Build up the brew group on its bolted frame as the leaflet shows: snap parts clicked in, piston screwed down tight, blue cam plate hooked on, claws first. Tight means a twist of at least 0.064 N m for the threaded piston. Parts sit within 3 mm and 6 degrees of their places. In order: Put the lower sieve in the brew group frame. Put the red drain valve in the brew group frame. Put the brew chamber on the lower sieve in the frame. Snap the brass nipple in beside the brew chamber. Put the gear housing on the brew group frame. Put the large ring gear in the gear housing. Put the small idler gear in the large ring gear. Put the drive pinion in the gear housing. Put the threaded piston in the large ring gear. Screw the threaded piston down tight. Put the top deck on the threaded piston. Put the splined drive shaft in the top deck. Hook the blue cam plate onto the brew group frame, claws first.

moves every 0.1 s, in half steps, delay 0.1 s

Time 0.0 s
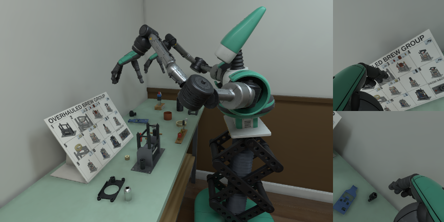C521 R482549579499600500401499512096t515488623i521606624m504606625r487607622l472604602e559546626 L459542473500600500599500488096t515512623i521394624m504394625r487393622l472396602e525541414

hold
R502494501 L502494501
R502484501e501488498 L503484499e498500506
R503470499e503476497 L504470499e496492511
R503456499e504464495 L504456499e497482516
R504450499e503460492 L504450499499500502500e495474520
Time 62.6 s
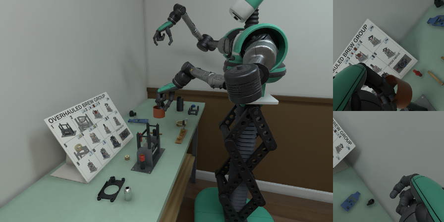C521 R496507577500600500400500494041t515508617i515585618m506543574r490540566l479539559e570508627 L497576476484598489591510459000t514460624i523448625m506446624r490457556l478459551e557529393

L490506389502478501500
L489532399501478503500
L488560426499480502500
L485582465499484502500
L475584498
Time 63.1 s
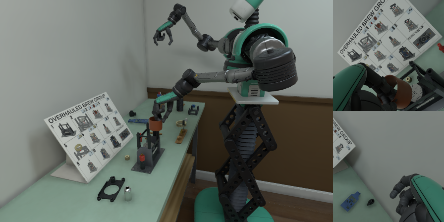C521 R496507577500600500400500494041t515508617i515585618m506543574r490540566l479539559e570508627 L495581453485598487596511475000t514460624i523448625m506446624r490457556l478459551e572518384

L461572514500496500500e460546522
L463546515e466532520
L478520507
hold
L502498501
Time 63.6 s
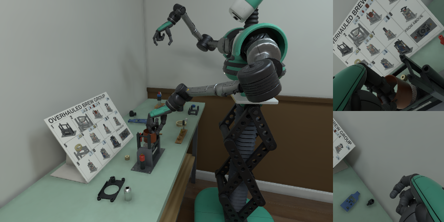C521 R496507577500600500400500494041t515508617i515585618m506543574r490540566l479539559e570508627 L488596453486598486597511479000t514460624i523448625m506446624r490457556l478459551e566526388

hold
L499500502
L490504503499500496500
L483508507499500491500
L485510506
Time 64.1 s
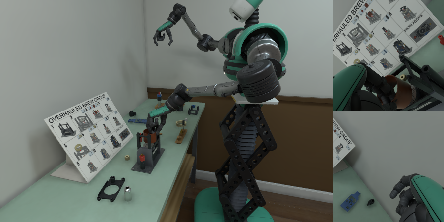C521 R496507577500600500400500494041t515508617i515585618m506543574r490540566l479539559e570508627 L487597454487598486597510479000t514460624i523448625m506446624r490457556l478459551e565527388

L494510504
L502514501
L502516501
L502524501
L500530500
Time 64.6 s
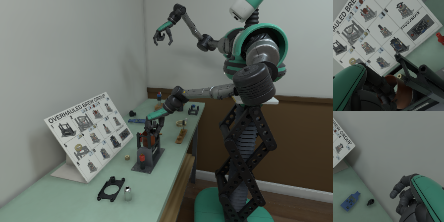C521 R496507577500600500400500494041t515508617i515585618m506543574r490540566l479539559e570508627 L486600454489598486597508479000t514460624i523448625m506446624r490457556l478459551e563529390

L500534500
L500532500
L500520500
hold
hold
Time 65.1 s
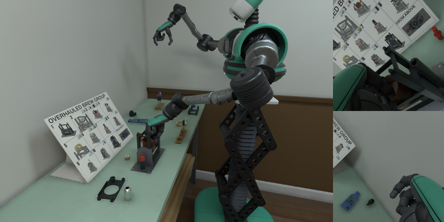C521 R496507577500600500400500494041t515508617i515585618m506543574r490540566l479539559e570508627 L486607454489598486597508479000t514460624i523448625m506446624r490457556l478459551e562532391

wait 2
Lt502490496i499506498m500504498
Lt500501500i500501500m500501500
Li500499500m500499500
Lt500501500i500498500m500498500
Lt500501500i500497500m500497500
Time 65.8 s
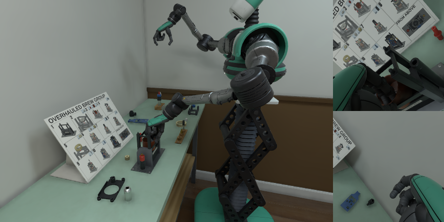C521 R496507577500600500400500494041t515508617i515585618m506543574r490540566l479539559e570508627 L486607454489598486597508479001t514462624i523447626m506446625r490457556l478459551e562532391

Lt500502500i500497500m500497500
Lt500505500i500493500m500495500r500502504l500500502
Lr500501503l500501503
Lt501503500r500502507l501502506
Lr500500504
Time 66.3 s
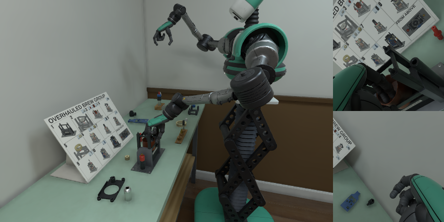C521 R496507577500600500400500494041t515508617i515585618m506543574r490540566l479539559e570508627 L486607454489598486597508479011t514466624i523440625m506440625r490458558l478459553e562532391

Lt501501500m500499501r500500504l500500503
Lr500500502l500500502
Li501500500r500500502l500500502
hold
Lr500500502
Lr500501501
Rt501498502i500503503 Lr500501501
Rt501492505i499510506
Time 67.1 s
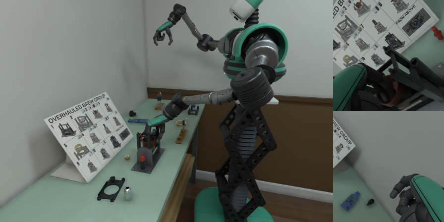C521 R496507577500600500400500494041t515508617i515585618m506543574r490540566l479539559e570508627 L486607454489598486597508479014t515468624i524439625m507438626r490459565l478461559e562532391

Rt500486506i500514506
Rt498485504i501516503
Rt500489501i501508501
Rt503494500i501505499
Rt501496500
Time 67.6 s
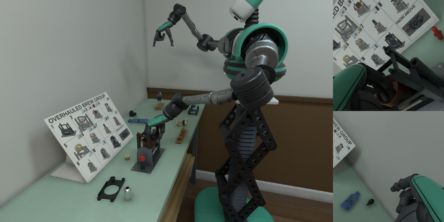C521 R496507577500600500400500494068t515491623i515604624m506543574r490540566l479539559e570508627 L486607454489598486597508479014t515468624i524439625m507438626r490460566l478461559e562532391

hold
Ri500501500
hold
R502508494t499508501i499489502 L500492500
R511542474498498499500t500514501i500483502 L500468500
R520576454t500516501i500483501 L499442496501500498500t500504500i500496500m500497500
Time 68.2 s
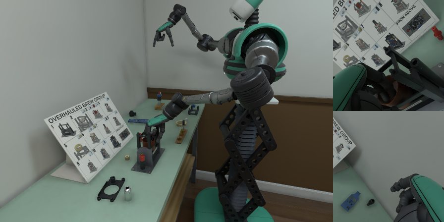C521 R496508576500600500400500494065t515492624i515600625m506543574r490540566l479539559e570508627 L486606454489598486597508479014t515468624i524439625m507438626r490460566l478461559e562532391

R524594443497496501500t500513500i500487500 L496422486t500509500i500491500m500491500
R525596441497496501500t500513500i500488500 L493412477503502499500t500514500i500486500m500486500
R525598439496494499500t500514500i500487500 L490404467503502497500t500517500i500483500m500483500
R525598439496496499500t500513500i500488500 L490400461504502495500t500518500i500482500m500482500
R525598439496496501500t500511500i500488500e506528500 L489398458504504495500t500519500i500482500m500482500
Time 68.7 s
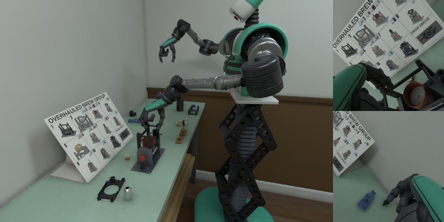C521 R502532561501600498400500490031t515514624i515577625m506543574r490540566l479539559e573516628 L485586449491599487597506478046t515483624i524422626m507422626r490460566l478461559e566523387

R525598441496496501500t500509500i500495500 L487396457506504496500t500515500i500486500m500486500
R527596442496494499500t500507500i500495500 L487396457506504496500t500509500
R525596439498494499500t500504499i500493499r500500499 L487394457
R525596441498496499500t502518495i503478494m500500498r500501498l500500498 L489396458503502497500
R523598440496496501500t500499500i500499500m500500501r500501500l500500501 L487396457506502496500
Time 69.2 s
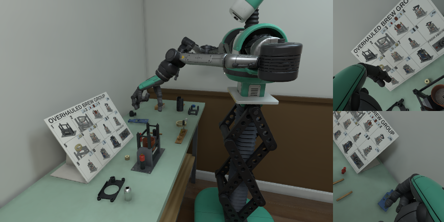C521 R509557546501600495401500486013t515526624i515565625m506543574r490540566l479539559e573525627 L482560439493599491597505475080t515501624i524406626m507406626r490460566l478461559e574513383

R525598441496496501500t501513497i502490497m500500499r500500499l500500499 L488396456506502496500
R525598439497494501500t499492502i498512503m500500501r500500501l500500501 L489396458506504496500
R525596439498494499500e485548469 L489396458504504495500
R525596441498496499500t499492502m500500501r500500501e488548468 L487396457504504495500
R525596441497496501500e491552465 L487396459504502495500
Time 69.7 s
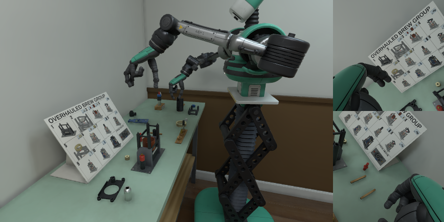C521 R515581531502600493402500482011t515528624i516565625m506543574r490540566l478539559e570538620 L480533428497600496596502473081t515501624i524406626m507405626r490460566l478461559e575509382

R525598441496496501500e494556462 L487398459503502497500
R524596443496496499500 L489398458503502497500e454496516
R523594447498496499500 L490404461503502497500e454490518
R518592455497496501500 L493440477503502497500e468490512
R515586469 L498480493
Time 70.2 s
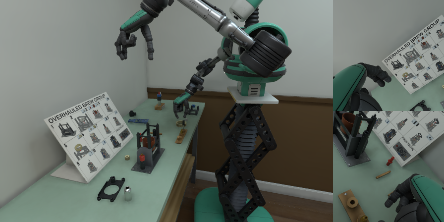C521 R521605517503600491402501478013t515527624i515567625m506543574r490540566l478539559e568550610 L477508418499600500596501471081t515501624i524406626m507405626r490460566l478461559e565508386

R508554484 L500500500
hold
hold
hold
hold
hold
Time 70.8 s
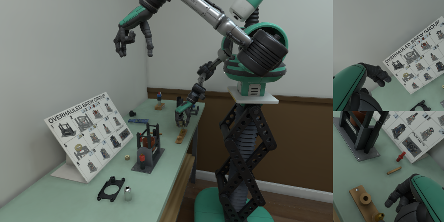C521 R522615514502599490402500478013t515527624i515567625m506543574r490540566l478539559e569556606 L477508418500600500596500471081t515501624i524406626m507405626r490460566l478461559e564508386

R497512503
R494524504
R496530505
R499528502
R502528501
R502526501
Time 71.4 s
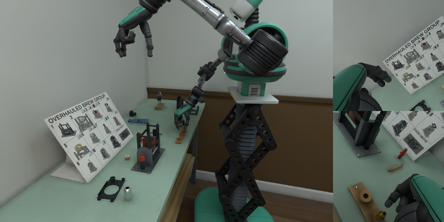C521 R521620514502599490402500478013t515527624i515567625m506543574r490540566l478539559e570557605 L477508418500600500596500471081t515501624i524406626m507405626r490460566l478461559e564508386

R500516500
hold
hold
Rt500502500i500498500
Rt500505500i500495500
hold
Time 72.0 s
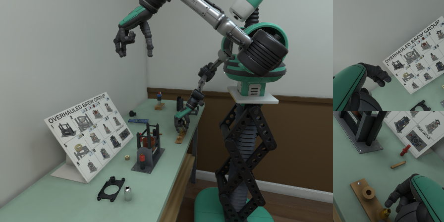C521 R521624514502599490402500478013t515527624i515567625m506543574r490540566l478539559e571558605 L477508418500600500596500471081t515501624i524406626m507405626r490460566l478461559e564508386

Rt500504500i500495500
Rt500503500i501495500
Rt500503500i501495500
Rt500504500i500500499
Rt499500500i500498499
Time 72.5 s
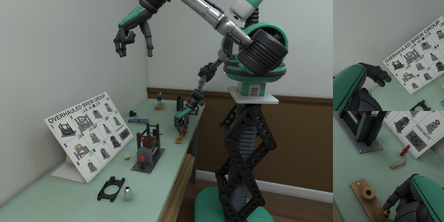C521 R521624514502599490402500478004t515532624i516560626m506543574r490540566l478539559e571558605 L477508418500600500596500471081t515501624i524406626m507405626r490460566l478461559e564508386

Rt500503499i500494498m500500499
Rt501507497i502489497m500500497r500500497l501500497
Ri501490498
Rt501508498m500500497r500500497
Rm500500497r500500497l501501498
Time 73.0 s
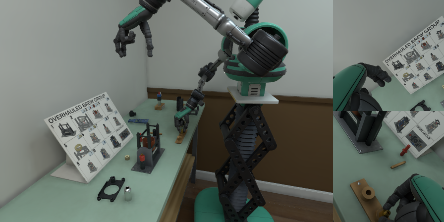C521 R521624514502599490402500478003t515533624i516559626m506544572r490540563l479539557e571558605 L477508418500600500596500471081t515501624i524406626m507405626r490460566l478461559e564508386

Rm500500497l501501498
Rm500500497r500500497l501501498
Rm500500497r500500497l500500498
R500486500
R499460497m500500497r500501497l500500498
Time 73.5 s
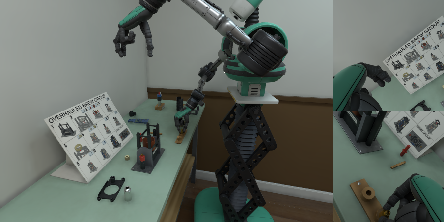C521 R521623514502599490402500478003t515534624i516559626m506544567r490540559l479540554e571558605 L477508418500600500596500471081t515501624i524406626m507405626r490460566l478461559e564508386

R486440487500506500500
R467434467501514498500e457498470
R446438447499520497500m500501498r500501499l500501499e442504442
R435446437499526496500e438508421
R428448433499528497500e443504408
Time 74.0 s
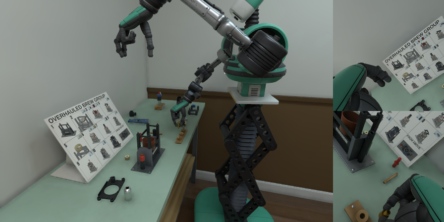C521 R514610507502599489401501488003t515533624i516559626m506544564r490541557l479541552e564558599 L477508418500600500596500471081t515501624i524406626m507405626r490460566l478461559e563509387

R429450431501528498500m500500499r499501499l500501499e445498403
R428448433501528498500e448490399 Le505494498
R432450434499530497500e453484397
R430450433499530497500
R433454432499528497500
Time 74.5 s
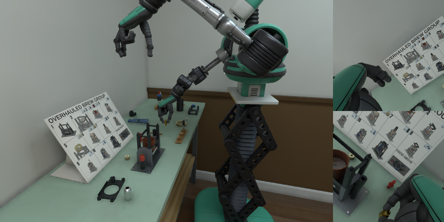C521 R498599491503599488401504511003t515533624i516559626m507545563r490542556l478542551e551557575 L477508418500600500596500471081t515501624i524406626m507405626r490460566l478461559e564508386

R439470437500524500500e464452409 L500500500
R453496446500518500500e467446429
R468510465499512502500e478456454
R486510485
hold
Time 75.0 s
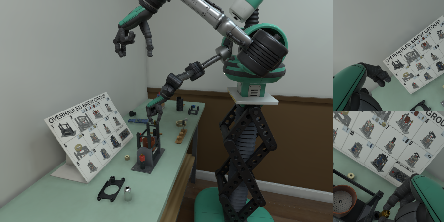C521 R484594476502599487405506530003t515533624i516559626m507545563r490542556l478542551e543546554 L477508418500600500596500471081t515501624i524406626m507405626r490460566l478461559e564508386

R501502503
hold
hold
R499504497502500505500
R499506496504500508500e495490496
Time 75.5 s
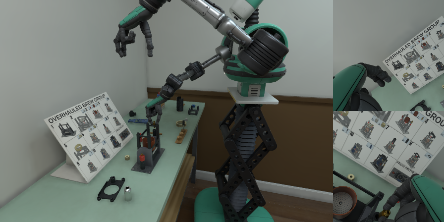C521 R484594476501599487405505529003t515533624i516559626m507545563r490542556l478542551e543546554 L477508418500600500596500471081t515501624i524406626m507405626r490460566l478461559e564508386

R499508497
R499510502e492488499
R500514500
R500514500
R500514500
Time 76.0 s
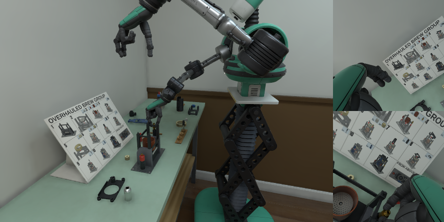C521 R484597476498599488404502530003t515533624i516559626m507545563r490542556l478542551e542544553 L477508418500600500596500471081t515501624i524406626m507405626r490460566l478461559e564508386

R500512500
hold
hold
hold
R499502502
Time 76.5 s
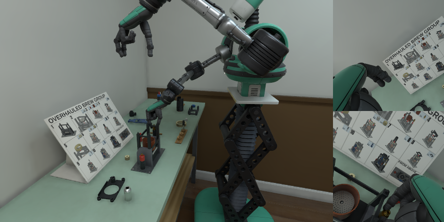C521 R484599476498599488404502529003t515533624i516558626m507545563r490542556l478542551e543545553 L477508418500600500596500471081t515501624i524406626m507405626r490460566l478461559e564508386

hold
Rt500504499i501496499
Rt499500500i500501500
Rt500499500
Rt500498500i499502500
Rt500498500i499502500
Rt500497500i499503500
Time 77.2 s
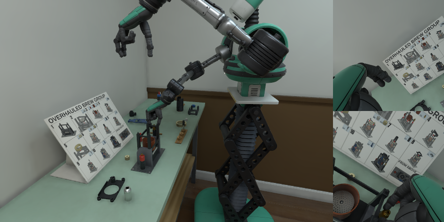C521 R484599476498599488404502529006t515531624i516560626m507545563r490542556l478542551e543545553 L477508418500600500596500471081t515501624i524406626m507405626r490460566l478461559e564508386

Rt500497500i499503500
Rt500498500i499504500m500499503r500499502l500499502
Rt500501500i500503500m500497504r500499504l500499503
Rt500501500m500499507r501497505l501498506
R503492499504500501500m500500504r500499506l501499503
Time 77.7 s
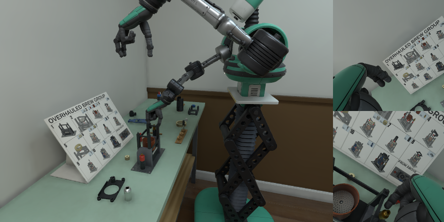C521 R484599476498599488404502530011t515528624i515565626m507543565r490541558l478541552e543545553 L477508418500600500596500471081t515501624i524406626m507405626r490460566l478461559e564508386

R506482496508500501500m500500503
R506480494508500501500t500505500i501493500m500501505r500501505l500499504
R504488495506500500500r500500503
Rt500505500i501492499
Rt500505500i501492499
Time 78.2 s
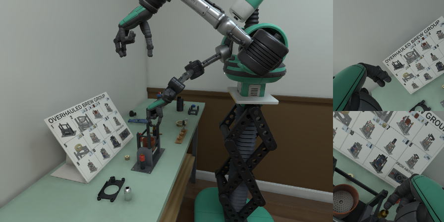C521 R485596475498600493404500530005t515532625i516561626m507543573r490540566l478539559e542543551 L477508418500600500596500471081t515501624i524406626m507405626r490460566l478461559e564508386

Rt500504500l501500500
Rt500505500i499500500
Rt500501499i500498499
Rt500506498i501492498m500500499r500500499l500500499
Rt501510496i503486495m500500497r500500497l500500497
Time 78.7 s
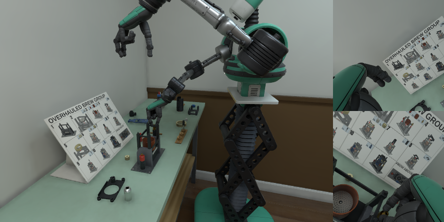C521 R485596475498600494404500530000t515537625i516557626m507544574r490540566l479539559e542543551 L477508418500600500596500471081t515501624i524406626m507405626r490460566l478461559e564508386

Rt501514495i503483494l501500497
Rm500500497r500500497
R502504501t501512496i501487495m500500497r500500497l501501498
R502508501t502513496i502486495m500500497l500500498
R502514501m500500497r500500497l500500498
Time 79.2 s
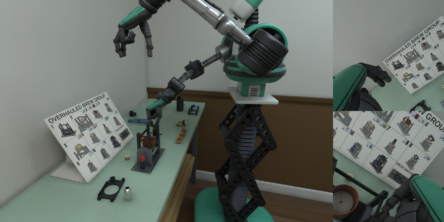C521 R485596475497600493404499530000t515538624i517554625m507544570r490540562l479539556e542543550 L477508418500600500596500471081t515501624i524406626m507405626r490460566l478461559e564508386

R501518503t502512496i502486494m500500497r500500497l500500498
R503522503m500500497l500501498
R503528503
R505532504m500500497r500501498l500501498
R505532504
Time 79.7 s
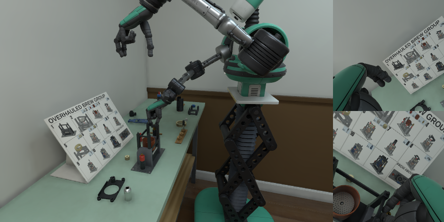C521 R484597475496600493404498530000t517539624i516553625m507544566r490540559l479540553e543544550 L477508418500600500596500471081t515501624i524406626m507405626r490460566l478461559e564508386

R507530505
Rm500501499r500501499l500501499
hold
R507522505
R507508505r499502499
R507500505
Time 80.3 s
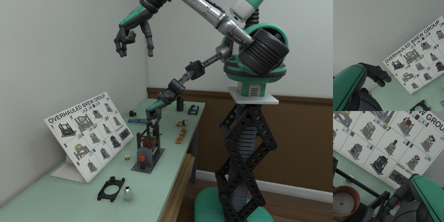C521 R484598475496600493404498529000t518540624i517553625m507545563r490541557l478542551e543544550 L477508418500600500596500471081t515501624i524406626m507405626r490460566l478461559e564508386

hold
hold
hold
hold
Rt499507497i502490496
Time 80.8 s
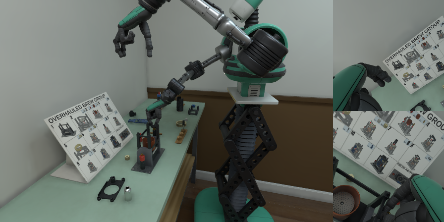C521 R484597475497600493404499529000t518541623i516553625m507545563r490543556l478542551e543544550 L477508418500600500596500471081t515501624i524406626m507405626r490460566l478461559e564508386

Rt500502499i501496499
Rt500499500i500501500
Rt499498500
Rt499498500i499502500
Rt499497500i499502500
R502502505t499493500i499506499m500500502r500499501l500499501
Rt498491501i499509500m500501504r500499502
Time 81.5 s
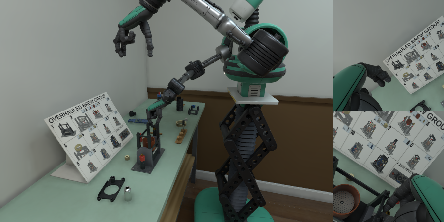C521 R485597475497600493404499529000t518539623i516556625m507545563r490543556l478542551e543544550 L477508418500600500596500471081t515501624i524406626m507405626r490460566l478461559e564508386

Ri498510500m500499505r500498506l501498505
Rt498496501i499506500m499498507r500499504l501499504
R500496500i499501500l500500504
R500478500i500498500m500499505r500498503l500499504e492486504
R502460501t499500500m500500502r500498503l501499504e484470509
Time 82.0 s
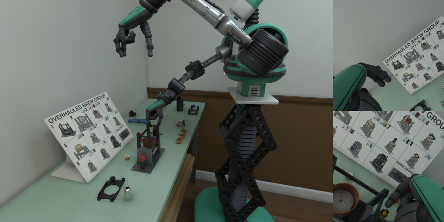C521 R485597475498600494404500530010t516530624i515566625m506543571r490541561l478540555e543544551 L477508418500600500596500471081t515501624i524406626m507405626r490460566l478461559e564508386

R511460512m500500502r500499503e481468523
R517474523m500500502r500500502e486480533
R514488520
Rr500501501
R502500501r500501501
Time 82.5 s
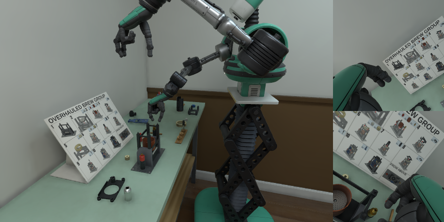C521 R487590478497600493404499530009t515530624i515564625m506543574r490539565l479539559e539539556 L477508418500600500596500471081t515501624i524406626m507405626r490460566l478461559e564508386

Rr500501501
hold
R501482503
R502448507
R501440509e487466514
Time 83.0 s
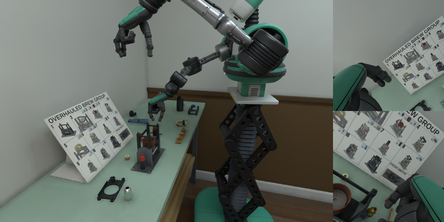C521 R487590478498600494404500530009t515530624i515564625m507543574r490540566l479539559e539539556 L477508418500600500596500471081t515501624i524406626m507405626r490460566l478461559e564508386

R502462505
hold
hold
hold
hold
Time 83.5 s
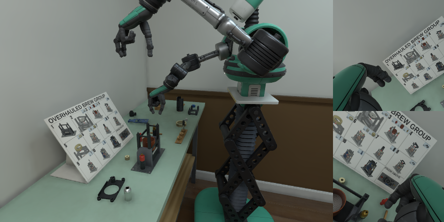C521 R488581480497600493404499530009t515530624i515564625m507543574r490540566l479539559e538534558 L477508418500600500596500471081t515501624i524406626m507405626r490460566l478461559e564508386

B501505502
B503513505
R499500497 B505523510
B508532514
B509541517
